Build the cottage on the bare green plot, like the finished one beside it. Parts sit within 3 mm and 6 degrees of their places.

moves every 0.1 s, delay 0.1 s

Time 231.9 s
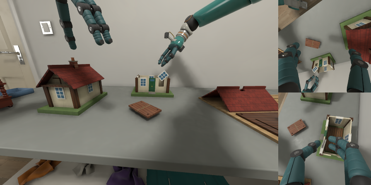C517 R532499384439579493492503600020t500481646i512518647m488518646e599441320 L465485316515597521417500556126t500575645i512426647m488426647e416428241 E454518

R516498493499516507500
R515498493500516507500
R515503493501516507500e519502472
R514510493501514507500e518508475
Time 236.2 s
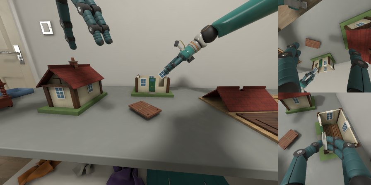C517 R536507381429569515524504597006t500488646i512511647m488512647e609445308 L465485316514597521417500556126t500575645i512426647m488426647e416428241 E454518

R500494500
R500497500
hold
hold
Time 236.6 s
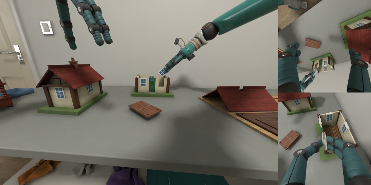C517 R536506381429569514523504597006t500488646i512511647m488512647e609444308 L465485316514597521417500556126t500575645i512426647m488426647e416428241 E454518

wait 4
R499493500500500498500
R498487500499500496500
R497490500498499491500
R495496501497498487500
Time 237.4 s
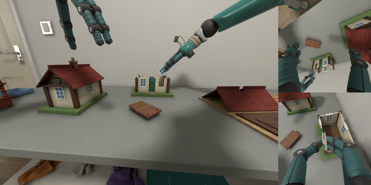C517 R536502381432572514523504597006t500488646i512511647m488512647e608442309 L465485316514597521417500556126t500575645i512426647m488426647e416428241 E454518

R494499502497498484500
R494499501497498484500
R494499501498498484500
R494499501498498483500
